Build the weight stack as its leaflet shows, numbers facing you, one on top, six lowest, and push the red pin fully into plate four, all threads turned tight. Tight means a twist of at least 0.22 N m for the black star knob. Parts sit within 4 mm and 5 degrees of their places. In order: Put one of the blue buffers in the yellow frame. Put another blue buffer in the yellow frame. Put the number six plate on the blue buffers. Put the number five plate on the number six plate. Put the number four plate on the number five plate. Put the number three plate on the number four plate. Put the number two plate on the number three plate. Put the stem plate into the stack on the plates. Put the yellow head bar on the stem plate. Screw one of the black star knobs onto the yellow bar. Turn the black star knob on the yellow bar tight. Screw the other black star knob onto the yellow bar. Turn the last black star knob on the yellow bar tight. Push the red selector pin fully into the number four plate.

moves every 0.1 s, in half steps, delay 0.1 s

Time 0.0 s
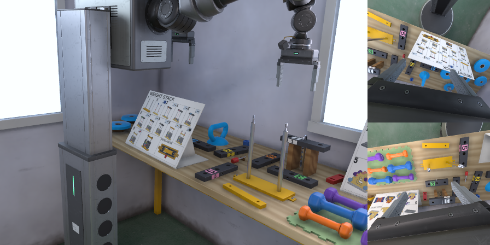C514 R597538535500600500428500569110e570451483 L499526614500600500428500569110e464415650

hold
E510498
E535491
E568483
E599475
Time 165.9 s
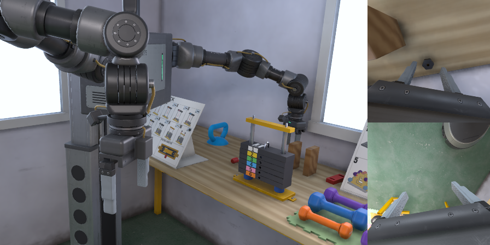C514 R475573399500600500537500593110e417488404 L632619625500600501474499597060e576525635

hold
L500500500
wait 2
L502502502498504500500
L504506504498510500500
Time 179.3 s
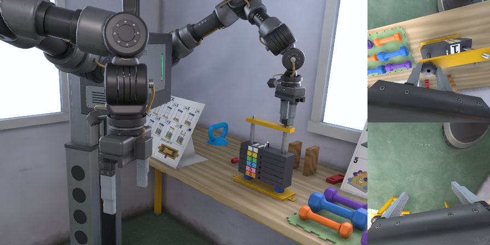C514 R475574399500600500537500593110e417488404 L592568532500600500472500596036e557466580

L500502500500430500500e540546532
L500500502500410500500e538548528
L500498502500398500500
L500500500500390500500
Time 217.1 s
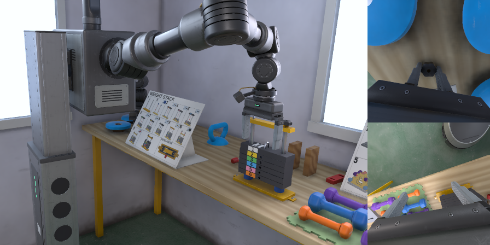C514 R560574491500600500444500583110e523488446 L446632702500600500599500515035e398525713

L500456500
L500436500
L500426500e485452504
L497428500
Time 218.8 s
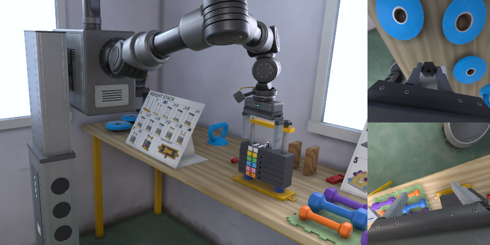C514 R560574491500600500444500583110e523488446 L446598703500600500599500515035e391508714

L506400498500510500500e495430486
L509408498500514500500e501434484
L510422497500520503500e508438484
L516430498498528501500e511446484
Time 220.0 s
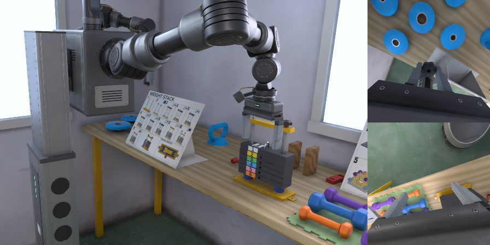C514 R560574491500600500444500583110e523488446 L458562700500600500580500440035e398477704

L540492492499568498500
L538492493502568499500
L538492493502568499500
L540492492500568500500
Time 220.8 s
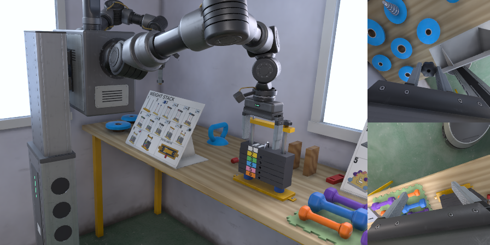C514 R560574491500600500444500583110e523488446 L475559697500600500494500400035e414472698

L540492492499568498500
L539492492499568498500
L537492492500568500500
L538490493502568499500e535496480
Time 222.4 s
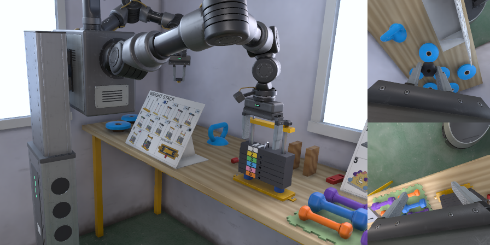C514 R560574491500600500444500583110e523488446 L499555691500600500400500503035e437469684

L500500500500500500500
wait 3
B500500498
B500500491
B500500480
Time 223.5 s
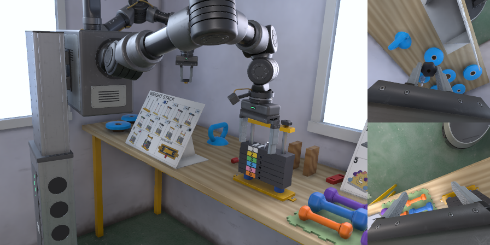C514 R554574479500600500451500587110e513488437 L510555684500600500401500511035e448469681

B500500436
B500500430
L501498498 B500500425
B500500422
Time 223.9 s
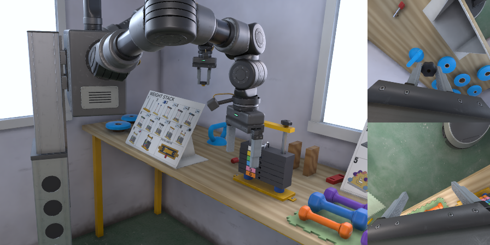C514 R537573453500600500468500595110e489488420 L532555663500600500405500530035e471469672

R498500499 L499500497 B500500419
B500500418
B500500419
B500500421
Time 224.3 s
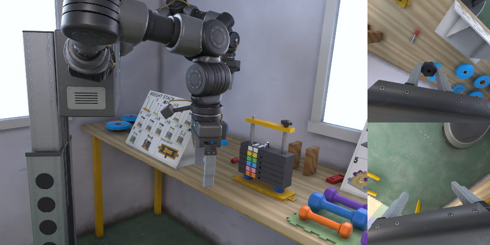C514 R509574426500600500491500600110e455488405 L554555630499600500414500552035e497469654

B500500424
B500500428
B500500432
B500500440
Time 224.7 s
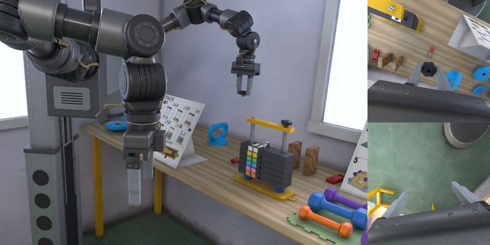C514 R477574406500600500514500599110e419488398 L567555595500600500429500570035e517469631

B500500448
L500500504 B500500456
R502498502 B500500466
B500500475
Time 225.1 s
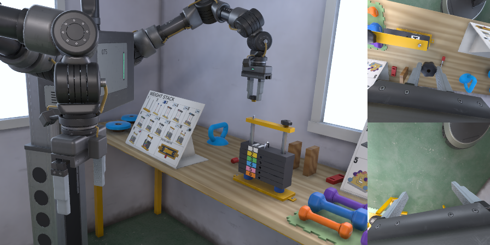C514 R452574397500600500530500595110e394488399 L571555569500600500441500581035e528469613

R502500502 L502500504 B500500485
R504500502
L500500504
R502498502
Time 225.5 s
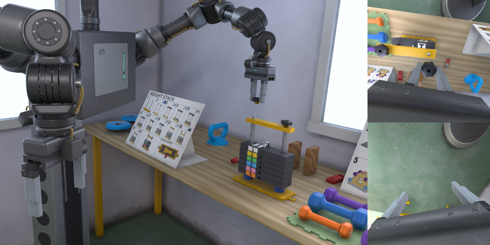C514 R444574396500600500535500594110e386488400 L572555561500600500445500584035e531469607

hold
hold
hold
L500500500500494500500
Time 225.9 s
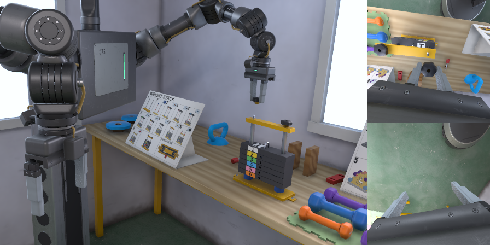C514 R445574396500600500535500594110e386488400 L572555562500600500445500583035e531469607

L500500500500484500500
L500500500500468500500
L500498500500456500500
L500498498500444500500
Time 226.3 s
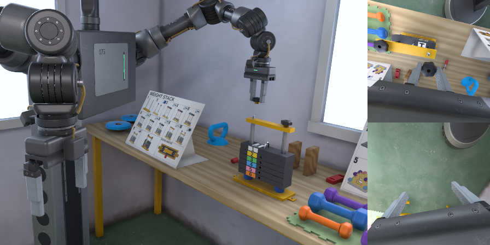C514 R445574396500600500535500594110e386488400 L572555562500600500435500576035e531470608

L500498498500436500500
L500498498500432500500
L500498498500430500500
L500498498500432500500
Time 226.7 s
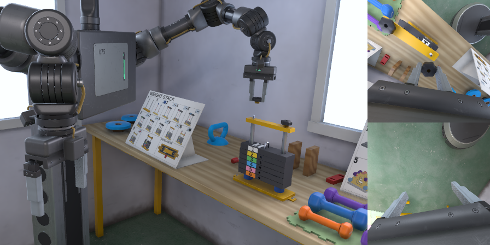C514 R445574396500600500535500594110e386488400 L572555562500600500409500541035e532472608

L502498498500430500500e502502496
L502498498500432500500
L500498498502432500500e500500496
L500498498500430500500e498496496
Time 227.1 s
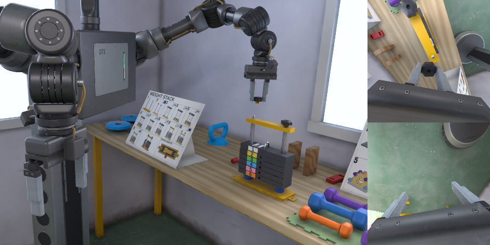C514 R445574396500600500535500594110e386488400 L572554561499600500400499492035e533473608

L500498500500432500500
L500498498500432500500e500500498
L500498498500432500500e498494494
L502498498500430500500
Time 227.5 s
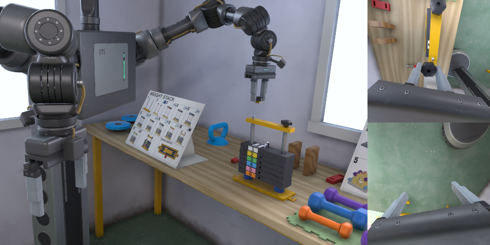C514 R445574396500600500535500594110e386488400 L572554561499600500417499445035e533473608

L500498498500430500500e500502498
L500500500500430500500e500498496
L500500498502432500500
L500498498500430500500e502502498
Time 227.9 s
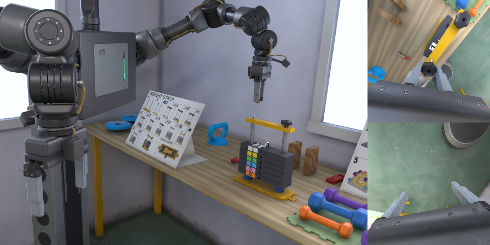C514 R445574396500600500535500594110e386488400 L573554560499600500454499411035e533473607

L500500498500430500500e498498498
L500502500500430500500
L500502498500432500500
L500502500500430500500e500498498
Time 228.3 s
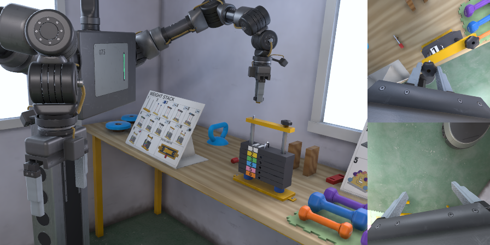C514 R445574396500600500535500594110e386488400 L573554560499600500503500400035e533473607

L502502500502430500500
L500500498502432500500
L500502498500432500500e500500500
L500502500500430500500
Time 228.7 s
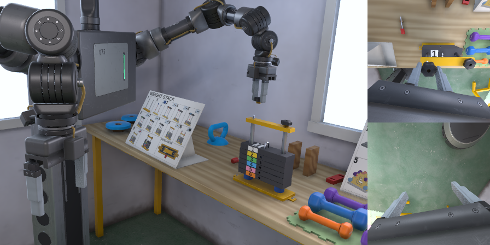C514 R445574396500600500535500594110e386488400 L573554559499600500551500414035e533474606

L500502500500430500500e500500500
L500502500500430500500e500500498
L502502500500430500500
L500502498500432500500e500500498
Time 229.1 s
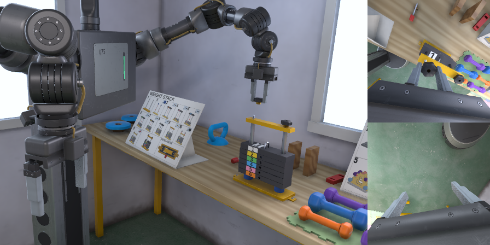C514 R445574396500600500535500594110e386488400 L573555559499600500586500450035e533474606

L500502498500432500500e498496496
L500500498500430500500
L500502498500430500500e502502498
L502502500500430500500
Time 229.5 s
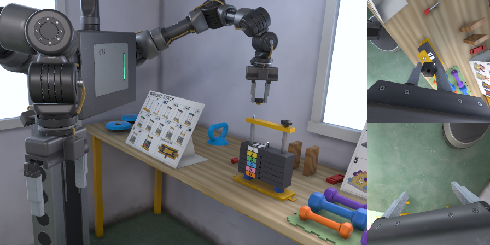C514 R445574396500600500535500594110e386488400 L573555559500600500600500497035e533474606

L502500500500432500500e502502498
L500502500500432500500e498498498
L500502498500434500500
L500502498500438500500e502502498
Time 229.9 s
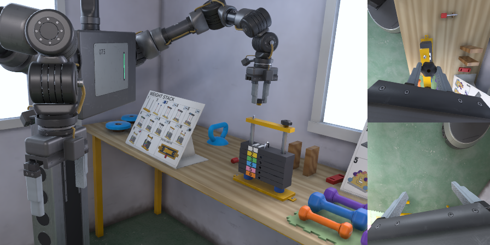C514 R445574396500600500535500594110e386488400 L573556559500600500589501546035e533475605

L500502500500440500500
L500500500500444500500e498496498
L500502500500450500500
L500502498500456500500
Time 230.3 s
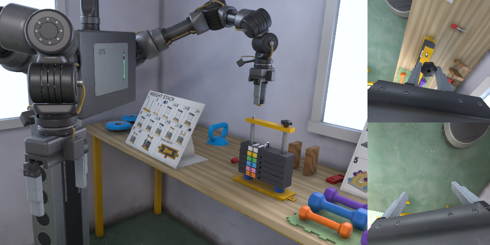C514 R445574396500600500535500594110e386488400 L573556558500600500561500579035e534475605

L500504498500460500500
L500508500500466500500
L500512500500472500500
L500516500500476500500
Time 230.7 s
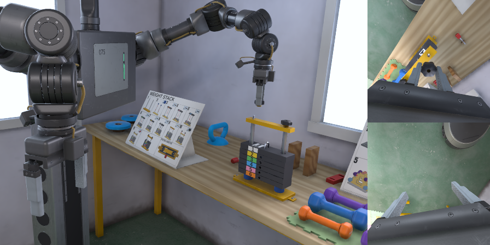C514 R445574396500600500535500594110e386488400 L573557558500600500535500594035e535477605

L500518500500480500500e504508500
L498520500500484500500
L500518500500486500500
L500514500500488500500
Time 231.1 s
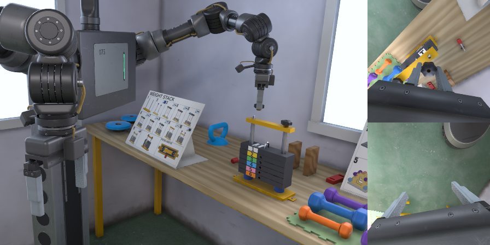C514 R445574396500600500535500594110e386488400 L573561558500600500521500598035e536479606

L500508500500492500500
L500504500500496500500
hold
L498500500500498500500
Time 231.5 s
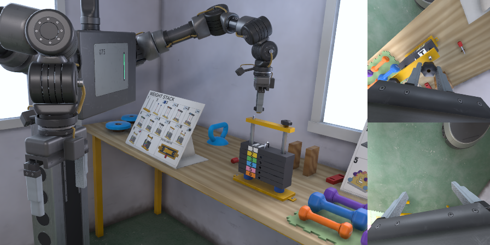C514 R445574396500600500535500594110e386488400 L574563558500600500514500599035e536481606

hold
hold
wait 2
L498500502
L494502502
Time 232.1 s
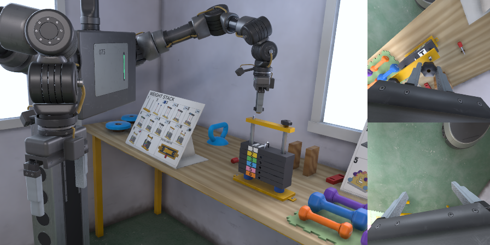C514 R445574396500600500535500594110e386488400 L573563558500600500513500599035e536481606

L490502502
L488504500
L490504500
L490506502
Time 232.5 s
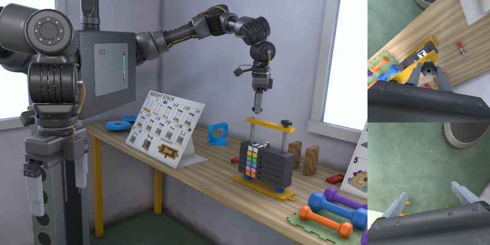C514 R445574396500600500535500594110e386488400 L572564558500600500513500599035e536481607

L490504502
L490506502
L494508500
L498508500
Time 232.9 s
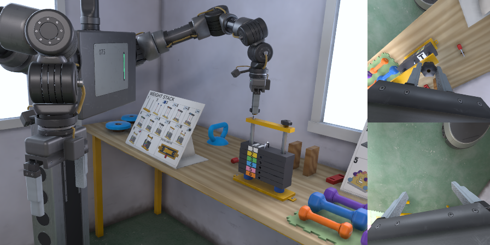C514 R445574396500600500535500594110e386488400 L570565558500600500513500599035e537482609

L498510500
L498510500
L500510500
L500508500
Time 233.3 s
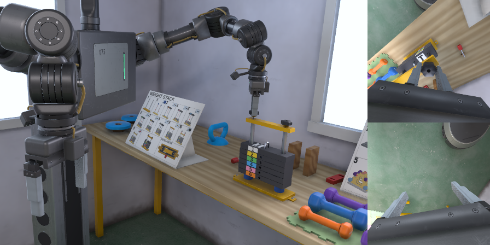C514 R445574396500600500535500594110e386488400 L569567558500600500513500599035e537483609

L498508500
L498510500
L500500500
hold
hold
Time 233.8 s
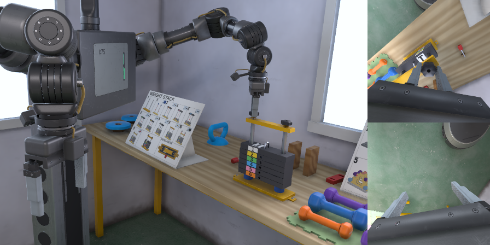C514 R445574396500600500535500594110e386488400 L569568559500600500513500599035e537484609

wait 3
L498500500500504500500
L498500500500512498500
L498502500500526500500
L498502500500550500500
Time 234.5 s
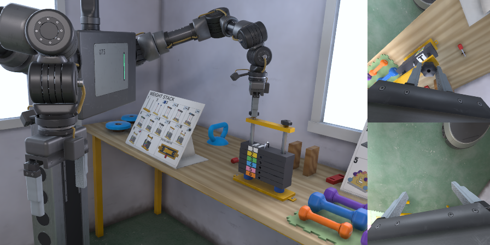C514 R445574396500600500535500594110e386488400 L569568559500600500517500599035e537483609

L498502500500574500500
L498502500500592500500
L498502500500600500500
L498504500500604500500
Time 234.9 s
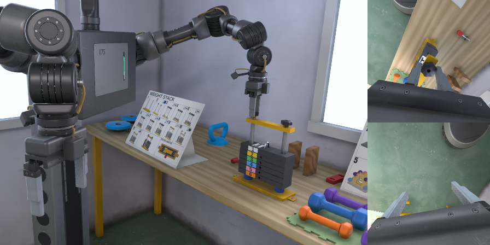C514 R445574396500600500535500594110e386488400 L569568559500600500560500580035e537482609

L498504500500604500500
L498502500500606500500
L498502500500606500500
L498504500500606500500
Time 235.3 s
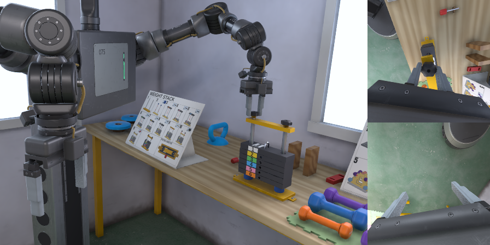C514 R445574396500600500535500594110e386488400 L569568559500600500598500517035e535479608

L498504500500606500500
L498502500500606500500
L498502500500604500500
L498504500500606500500
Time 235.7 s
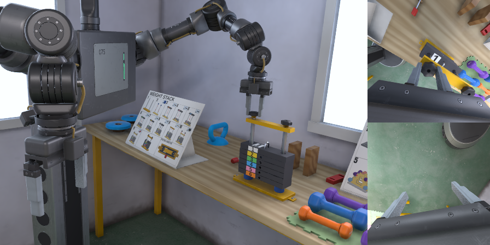C514 R445574396500600500535500594110e386488400 L569568559500600500584500445035e534476606

L498502500500606500500
L498502500500606500500
L498504500500606500500
L498502500500606500500
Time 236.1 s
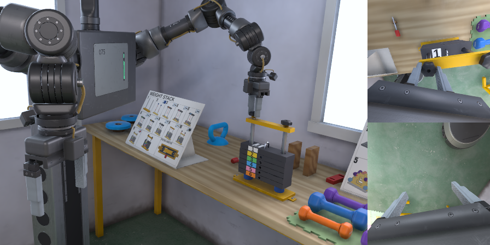C514 R445574396500600500535500594110e386488400 L569568559500600500523500403035e532472604

L498502500500606500500
L498502500502604500500
L498504500502604500500
L498504500500604500500
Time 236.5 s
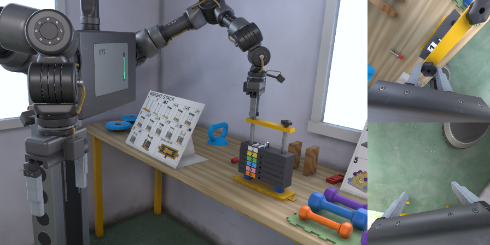C514 R445574396500600500535500594110e386488400 L569568559500600500449500414035e530469602

L498504500502606500500
L498502500502606500500
L498502500500606500500
L498502500502606500500
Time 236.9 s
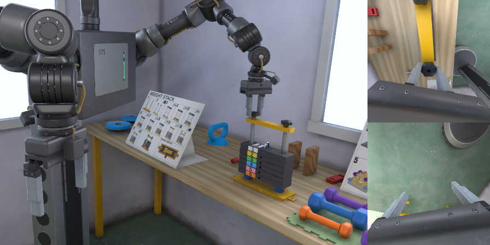C514 R445574396500600500535500594110e387488400 L569568559500600500404500472035e529467600

L498502500502604500500
L498502500500604500500
L498502500500604500500
L498502500502598500500
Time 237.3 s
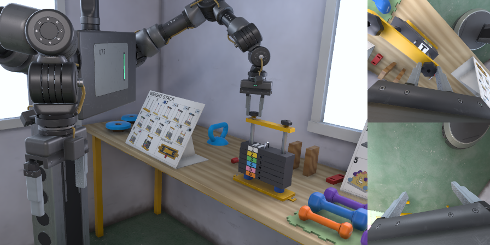C514 R445574396500600500535500594110e386488400 L569568559500600500411500546035e529467600

L498502500502588500500
L498502500500560500500
hold
hold
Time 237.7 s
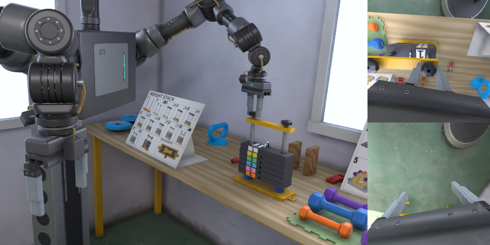C514 R445574396500600500535500594110e386488400 L569568559500600500453500588035e529467600

L498502500500500500500
L500500500
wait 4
L500502500500488500512
L500504500500474500500e510516512
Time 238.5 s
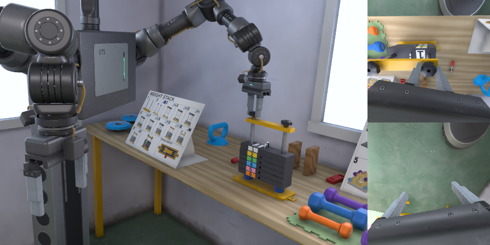C514 R445574396500600500535500594110e386488400 L569568559500600500455500589035e529467600

L500504500500454500500e523536525
L500504498500432500500e531552535
L500504500500410500500e533560535
L500504500500396500500
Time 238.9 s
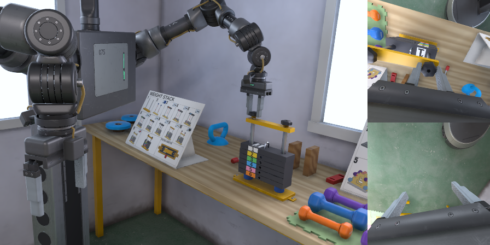C514 R445574396500600500535500594110e386488400 L569568559500600500430500571035e532473605

L498504500500388500500
L498498498500390500500
L498498500500390500500e506514506
L500500502500390500500
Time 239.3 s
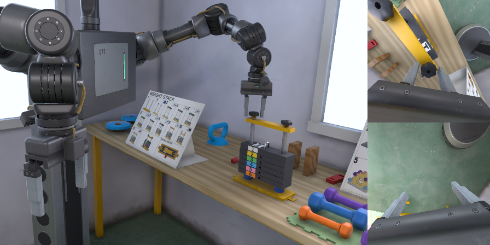C514 R445574396500600500535500594110e386488400 L569568558500600500400500502047e536481608

L502500500500390498500e504512504
L500502500500390498500e500502502
L500500500500390500500
L500498500500390500500e500498498
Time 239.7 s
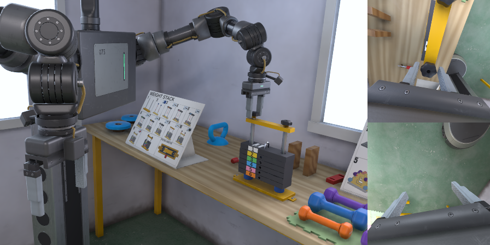C514 R445574396500600500535500594110e386488400 L569569559500600500429500430047e537483609

L500500500500390500500
L500500500500390500500e498496500
L500500502500388500500
L500498500500390500500e500500500
